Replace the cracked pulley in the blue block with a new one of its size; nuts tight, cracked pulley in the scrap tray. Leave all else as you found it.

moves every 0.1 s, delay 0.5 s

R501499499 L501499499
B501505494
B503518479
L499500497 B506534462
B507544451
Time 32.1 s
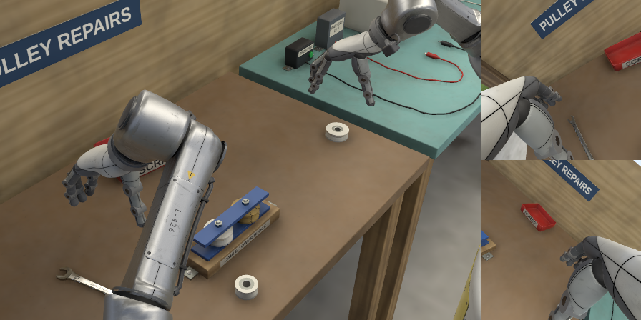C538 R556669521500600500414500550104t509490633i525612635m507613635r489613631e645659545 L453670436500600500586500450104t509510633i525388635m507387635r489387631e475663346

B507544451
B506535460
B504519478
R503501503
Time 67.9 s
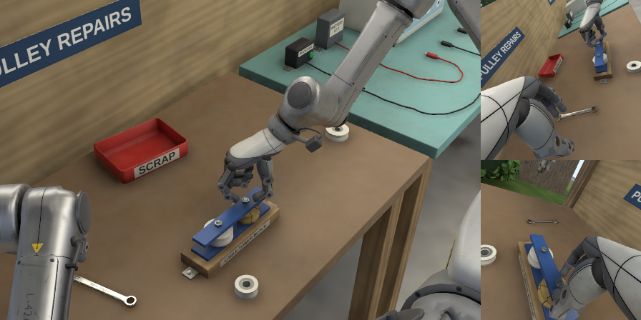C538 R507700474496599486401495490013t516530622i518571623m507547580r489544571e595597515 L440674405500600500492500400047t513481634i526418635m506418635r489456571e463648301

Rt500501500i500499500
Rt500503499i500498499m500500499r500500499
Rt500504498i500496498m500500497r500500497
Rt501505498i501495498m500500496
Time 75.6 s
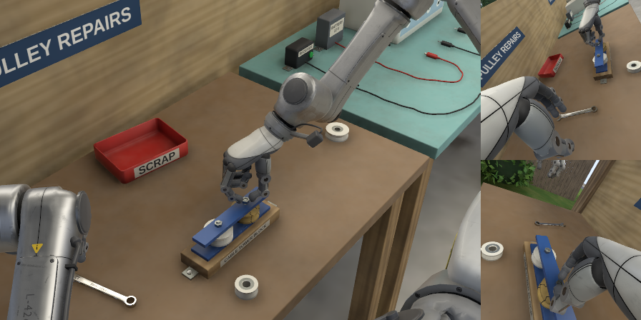C538 R507700474498599486402495479001t518538622i519562625m507547580r489543571e596599516 L440674405500600500492500400047t513481634i526418635m506418635r489456571e463648301

R500500501500446500500t500507498i501493497m500500497r500500497
R499500501500444500500t500508497m500500497r500500497
R499500500500444500500t500508497m500500497r500501497e454521486
R499500500500444500500t500508497m500500497r500501497
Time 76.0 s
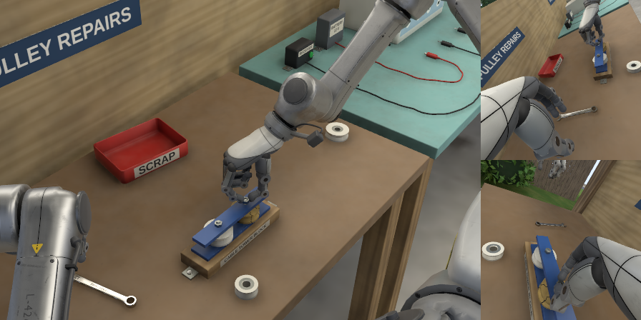C538 R507700473499599486404495473000t518539622i519562624m507547577r489543569e596600517 L440674405500600500492500400047t513481634i526418635m506418635r489456571e463648301

R499500499500444499500
R499500499500444499500m500500497r500501498
R500501499501443500500e448513463
R500501498501443500500
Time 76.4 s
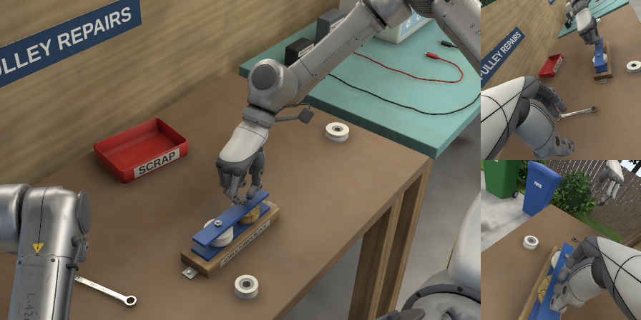C538 R507700473509599489450495414000t518538622i519561624m507547573r489543565e584610515 L440674405500600500492500400047t513481634i526418635m506418635r489456571e463648301

R500500498501443499500m500501498r500501499
R500500498501444499500e466499461
R501500498501444500500
R501500498501444500500e481483467
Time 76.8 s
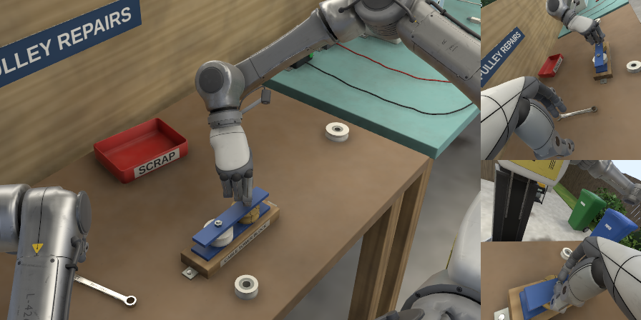C538 R507700474514599498528494404000t518538622i519562624m507547570r489545562e563615503 L440674405500600500492500400047t513481634i526418635m506418635r489456571e463648301

R501500498501443500500
R502500498501443500500
R502500498500443500500
R502500499500443500500e504472487
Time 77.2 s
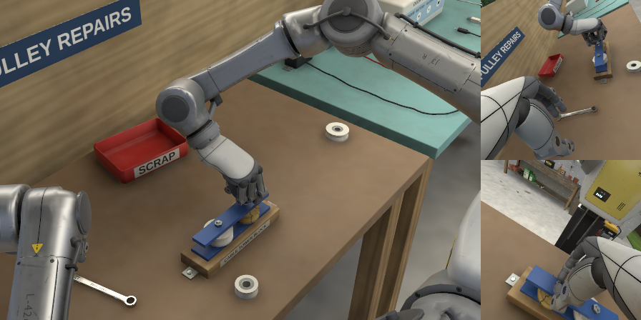C538 R507700474511599509589494456000t518539622i519562624m507548567r489546561e550614489 L440674405500600500492500400047t513481634i526418635m506418635r489456571e463648301

R502500499500443500500
R502500499501444500500
R502500500500444500500
R502500500500444500500e521476509
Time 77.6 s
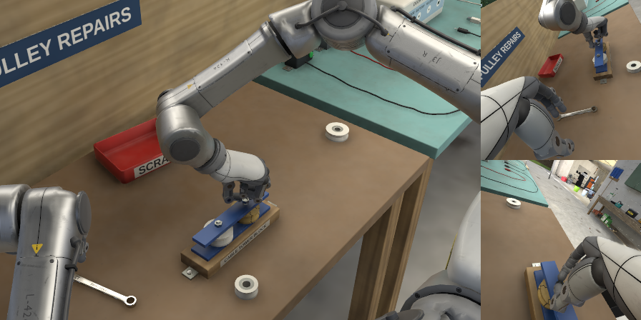C538 R507699474500599515593495535000t518539622i519562624m507548567r489546561e548603480 L440674405500600500492500400047t513481634i526418635m506418635r489456571e463648301

R502500500500443500500
R502500500500444499500
R502500501500444499500e533487526
R502500501500447500500t501506498i501495498
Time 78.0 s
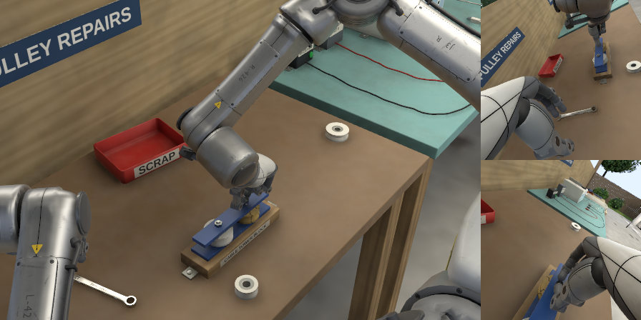C538 R507699473489599511538494592000t518539622i519562624m507548567r489546561e554591479 L440674405500600500492500400047t513481634i526418635m506418635r489456571e463648301

R502500500500464500500t500502499i500498499
Rt500499500i500501500
R501499499500516500500e488502490
R501498499499541500500i500502500
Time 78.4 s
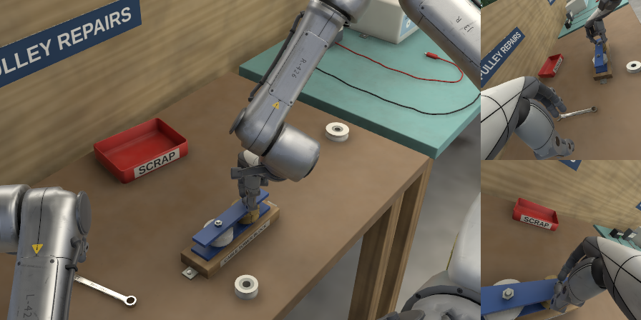C538 R507699473486599499457494590000t518539622i519562624m507548567r489546561e566583488 L440674405500600500492500400047t513481634i526418635m506418635r489456571e463648301

R501498498500553500500t500498500i500503500m500500501r500500501e464509472
R502498498500555500500t499496500i499505500m500499505r500499504
R501498498500555500500t499493500i499507500m500499506r500499506
R501498499500555500500m500500506r500499506
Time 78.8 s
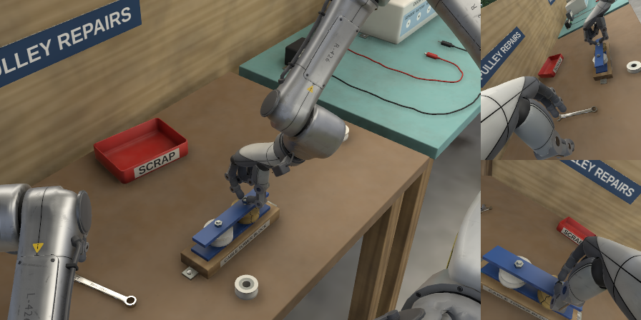C538 R507699473487599494426494567001t518538622i519562623m507548567r489546561e571582491 L440674405500600500492500400047t513481634i526418635m506418635r489456571e463648301

R501498499500555500500m499500507r500499505e475525487
R500499499500555499500m499500506r500499504
R500500499500554500500r500499503
R500500499499554500500m500500502
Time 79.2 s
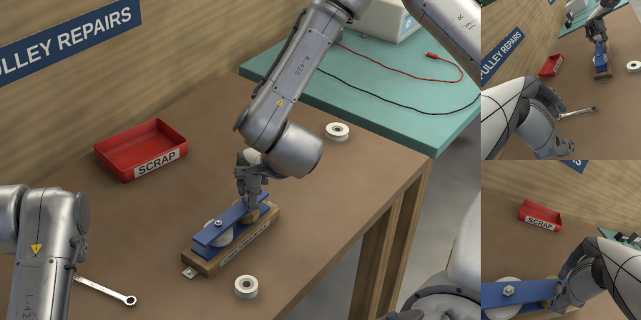C538 R507699473486599504490495599006t517535622i518567624m507548571r489545564e558587481 L440674405500600500492500400047t513481634i526418635m506418635r489456571e463648301

R500500500499554500500
R500500501499555500500e495529510
R501500501500555500500
R500499500500554500500
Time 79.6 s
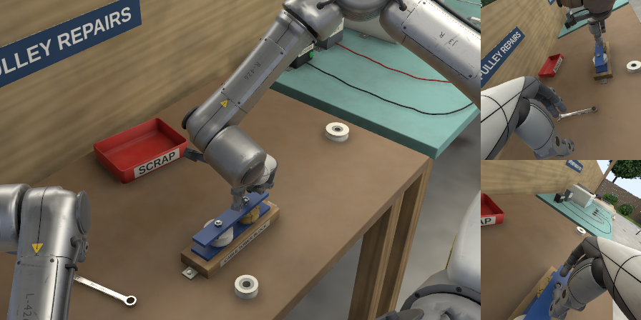C538 R507698473493599513564494577012t516531622i518571624m506547579r489544570e549597478 L440674405500600500492500400047t513481634i526418635m506418635r489456571e463648301

R501499501500554500500
R501499502499555501500
R501500502499555501500
R502499502499555501500e530504534
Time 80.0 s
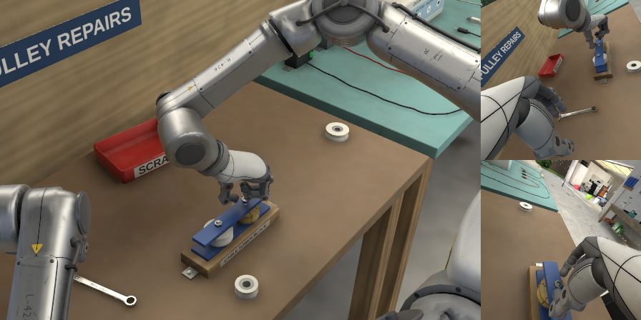C538 R507698473504599514599494509012t516531622i518571624m507547580r489544571e548608483 L440674405500600500492500400047t513481634i526418635m506418635r489456571e463648301

R502499502499555501500
R502498502499555501500
R502498501499555501500
R502499501499555501500
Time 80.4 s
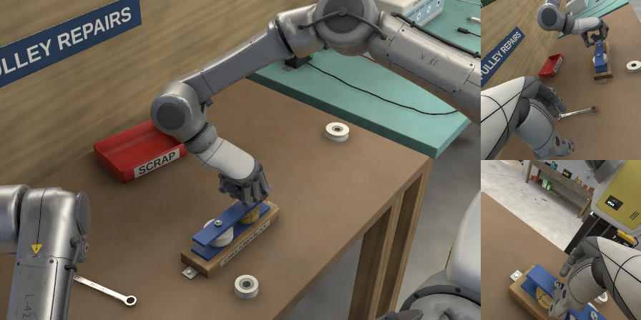C538 R507698473513599507576495436012t516531622i518571624m507547580r489543571e555615495 L440674405500600500492500400047t513481634i526418635m506418635r489456571e463648301

R502499501499555501500e548487523
R503500501499555501500
R503500501499555501500
R502500501499555502500
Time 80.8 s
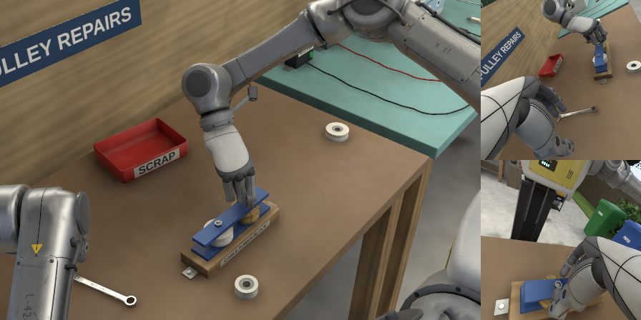C538 R507699473514599497509496400012t516531622i518571624m507547580r489544571e573612509 L440674405500600500492500400047t513481634i526418635m506418635r489456571e463648300

R502500500500555502500
R503500500500551501500
R503499500500533501500
hold
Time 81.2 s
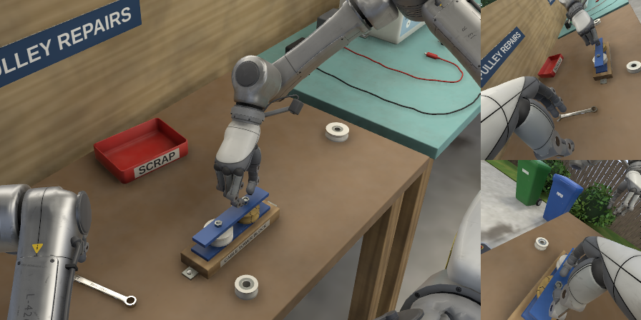C538 R507699473508599488435496424012t516531622i518571624m507547580r489544571e591605517 L440674405500600500492500400047t513481634i526418635m506418635r489456571e463648300

hold
hold
hold
hold
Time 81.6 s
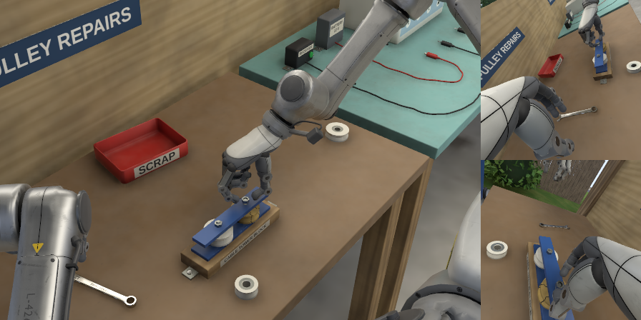C538 R507700473497599485401495487012t516531622i518571624m507547580r489544571e595597515 L440674405500600500492500400047t513481634i526418635m506418635r489456571e463648301

Rt500503500i500497500
Rt501505500i501495500
Rt501505500
Rt501505500i501495500
